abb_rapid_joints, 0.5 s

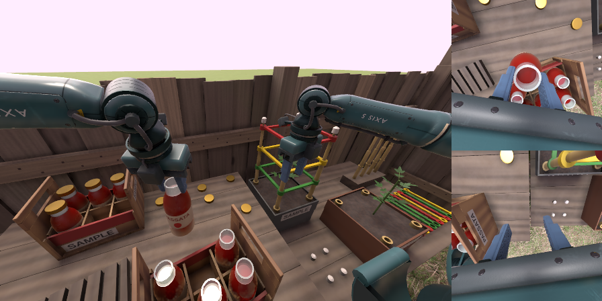R joints 120 72 -104 116 -76 99 31, 380 -329 282, 0 1 -100, 20 -98 -1, 54. L joints 123 20 -102 108 -73 74 60, 408 0 311, 24 -11 -97, -42 -91 0, 39. Torso joints 411. Base. Camera 115 -30 564, 82 -29 -50, -33 -94 0
T_ROB_R: MoveAbsJ [119.8,72.4,-104.2,115.5,-75.6,98.7,31.5], vmax, fine, tool0;
T_ROB_R: g_MoveTo 54.3;
T_ROB_L: MoveAbsJ [123.4,19.9,-101.9,107.9,-73.2,73.7,60.2], vmax, fine, tool0;
T_ROB_L: g_MoveTo 38.8;
Set_torso [411.3];
Set_base [0.0,0.0,0.0];

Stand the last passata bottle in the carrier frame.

T_ROB_R: MoveAbsJ [119.7,72.5,-104.2,115.7,-75.8,98.5,31.5], vmax, fine, tool0;
T_ROB_L: MoveAbsJ [131.0,18.8,-90.2,112.1,-61.7,78.7,56.1], vmax, fine, tool0;
T_ROB_L: g_MoveTo 1.0;
Set_torso [412.8];
Set_base [-0.2,0.0,0.0];
